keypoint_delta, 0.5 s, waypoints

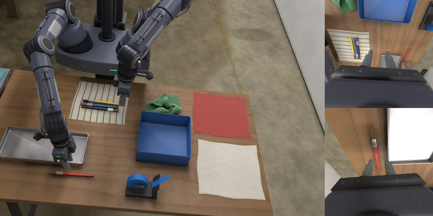R -228 1180 769, 16 98 -8, 5 8 100, 33. L -37 1009 977, -7 100 0, -5 0 -100, 36. Base. Camera 1248, 9 73 68, 99 -12 0

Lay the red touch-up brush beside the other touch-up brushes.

R501521488504500498502501498 L500500500
